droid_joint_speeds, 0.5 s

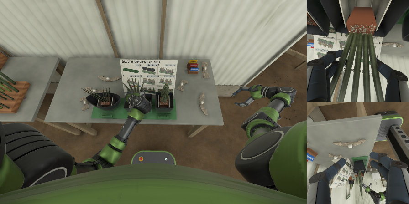R joints 53 37 44 53 -83 133, 508 -552 202, 0 61 -79, -100 1 1, 57, tips 0 -38 146, 12 36 146, -12 37 147. L joints -29 -9 107 -54 -83 -45, 528 120 234, 72 -5 -70, 3 100 -4, 57, tips 0 38 145, 12 -40 146, -12 -32 146. Torso joints 813. Base. Camera 95 -2 997, 43 1 -90, 2 -100 0

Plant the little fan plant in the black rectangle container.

[0.00, 0.00, 0.00, 0.00, 0.00, 0.00, 0.54, 0.000, 0.000, 0.000, 0.000, 0.000, 0.000, 0.000, 0.000, 0.000, 0.03, -0.02, -0.16, -0.01, 0.20, 0.13, 0.66, 0.000, 0.000, 0.000, 0.000, 0.000, 0.000, 0.000, 0.000, 0.000, 0.000, 0.000, 0.000, 0.000]
